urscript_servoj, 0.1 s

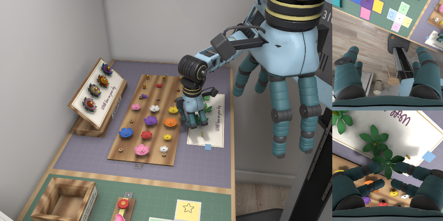R joints -14 39 -19 124 -150 93 115, 303 -242 22, 0 0 -100, -17 99 0, 23, tips 19 -18 109, 19 21 110, -19 14 107, -19 -13 107. L joints 140 63 -105 124 -54 103 -28, 329 220 440, 0 0 -100, 0 -100 0, 112, tips 19 66 131, 19 -66 131, -19 -66 131, -19 66 131. Torso joints 787. Base. Camera 534 523 715, -15 -77 -62, -98 20 -2
servoj([-0.2461, 0.6869, -0.3375, 2.1572, -2.6159, 1.6266, 2.0053]) # right
rq_move(203) # right
set_thumb([0.019, -0.018, 0.109]) # right
set_index([0.019, 0.021, 0.110]) # right
set_middle([-0.019, 0.014, 0.107]) # right
set_ring([-0.019, -0.013, 0.107]) # right
servoj([2.4448, 1.1021, -1.8254, 2.1668, -0.9498, 1.7931, -0.4860]) # left
rq_move(0) # left
set_thumb([0.019, 0.066, 0.131]) # left
set_index([0.019, -0.066, 0.131]) # left
set_middle([-0.019, -0.066, 0.131]) # left
set_ring([-0.019, 0.066, 0.131]) # left
set_torso([0.787])
set_base([0.000, 0.000, 0.0000])

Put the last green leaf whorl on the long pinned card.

servoj([-0.2425, 0.6826, -0.3495, 2.1597, -2.6244, 1.6307, 2.0142]) # right
rq_move(237) # right
set_thumb([0.019, -0.014, 0.107]) # right
set_index([0.019, 0.015, 0.106]) # right
set_middle([-0.019, 0.013, 0.106]) # right
